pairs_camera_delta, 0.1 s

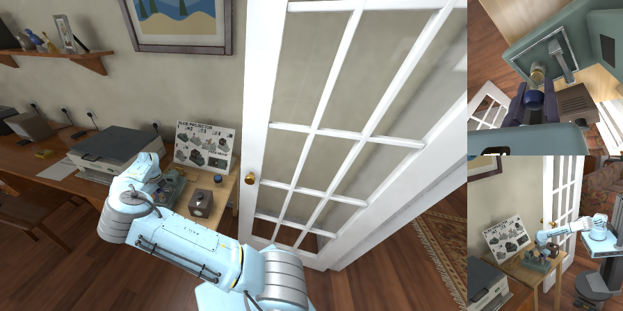R -360 179 782, 2 78 63, 45 -57 69, 26. Head -25 39. Camera 751, 0 -77 -63

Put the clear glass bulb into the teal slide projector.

position x=+4 y=+2 z=-2 rotation rx=+0.5 ry=+19.8 rz=+16.2 grip=-6
